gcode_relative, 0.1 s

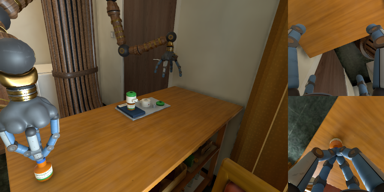R 526 -734 91, 0 0 -100, 49 87 0, 1, tips 0 -9 178, 10 0 179, 0 11 179, -10 0 179. L 599 305 156, 0 0 -100, 0 -100 0, 195, tips 0 110 179, 110 0 179, 0 -110 179, -110 0 179. Base. Camera 953 -932 427, -39 85 -36, 90 43 4

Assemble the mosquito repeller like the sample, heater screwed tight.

T1 G91 G1 X0.2 Y0.0 Z-0.6 A0.0 B0.0 C0.0 S0.0
T1 M100 (thumb) 0.0 -5.9 4.4
T1 M100 (index) 9.8 -0.1 7.8
T1 M100 (middle) -0.1 10.4 7.5
T1 M100 (ring) -10.0 1.7 7.0
